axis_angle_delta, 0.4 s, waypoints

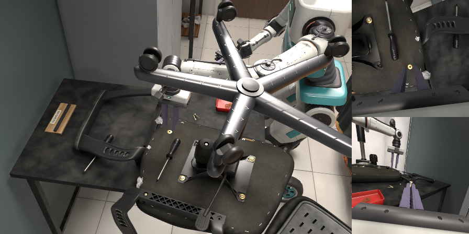R 453 168 827, 59 81 0, 81 -59 0, 4. L 537 548 858, 1 6 -100, 99 -14 0, 26. Base. Camera 338 1448 1845, 13 -69 -72, -98 -21 2

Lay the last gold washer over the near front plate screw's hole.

right position: 0.0 0.0 0.0; gripper: 0.0
left position: 0.0 0.2 -2.3; rotation: 0.08 -0.70 0.71 0.7
base: 0.0 0.0 0.0
